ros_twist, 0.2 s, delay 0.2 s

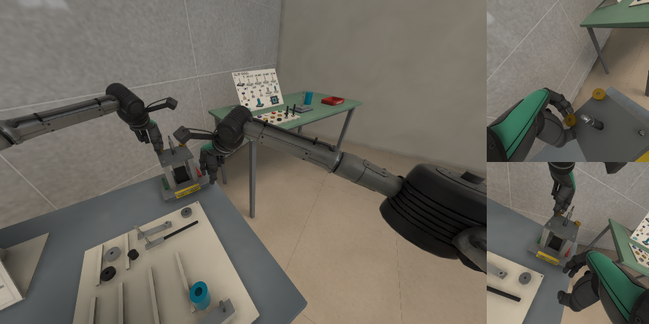R 572 162 894, -11 15 -98, 83 56 -1, 35, tips 15 22 124, 24 72 126, 6 71 125, -10 40 66, -21 39 59. L 679 377 919, -1 0 -100, -87 -49 1, 25, tips 15 -27 124, 24 -67 125, 6 -66 125, -10 -40 66, -22 -39 60. Base. Head 6 21. Camera 203 10 1208, 81 10 -57, 10 -99 -3

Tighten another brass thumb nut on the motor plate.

right_twist: {linear: {x: 0.000, y: 0.000, z: 0.000}, angular: {x: 0.00, y: 0.00, z: 0.00}}
right_gripper: {position: 0.035}
right_thumb: {thumb_x: 0.000, thumb_y: 0.000, thumb_z: 0.000}
right_index: {index_x: 0.000, index_y: 0.000, index_z: 0.000}
right_middle: {middle_x: 0.000, middle_y: 0.000, middle_z: 0.000}
right_ring: {ring_x: 0.000, ring_y: 0.000, ring_z: 0.000}
right_little: {little_x: 0.000, little_y: 0.000, little_z: 0.000}
left_twist: {linear: {x: 0.000, y: 0.000, z: 0.000}, angular: {x: 0.00, y: 0.00, z: 0.00}}
left_gripper: {position: 0.018}
left_thumb: {thumb_x: 0.000, thumb_y: -0.007, thumb_z: 0.000}
left_index: {index_x: 0.000, index_y: 0.012, index_z: 0.001}
left_middle: {middle_x: 0.000, middle_y: 0.005, middle_z: -0.004}
left_ring: {ring_x: 0.000, ring_y: 0.000, ring_z: 0.000}
left_little: {little_x: 0.000, little_y: 0.000, little_z: 0.000}
cmd_vel: {linear: {x: 0.000, y: 0.000}, angular: {z: 0.00}}
head: {pan: 0.00, tilt: 0.00}
